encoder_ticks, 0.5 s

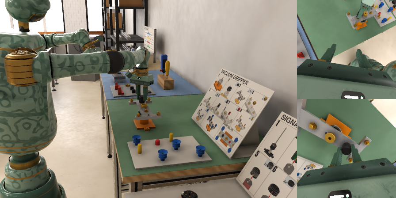R joints 97 -4 -96 50 125 -102 48, 570 27 124, 1 0 -100, -62 79 0, 28. L joints 79 84 -62 134 -106 69 -15, 424 258 238, 44 -46 -77, -72 -70 1, 64. Torso joints 322. Base. Camera 151 -1218 555, 32 89 -32, 94 -34 0
3153,2000,954,2619,3469,888,2594,28,2942,3009,1345,3569,844,2830,1877,64,322,0,0,2048

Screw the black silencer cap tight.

3201,1991,845,2618,3556,963,3224,0,2942,3009,1345,3569,845,2831,1877,64,322,0,0,2048
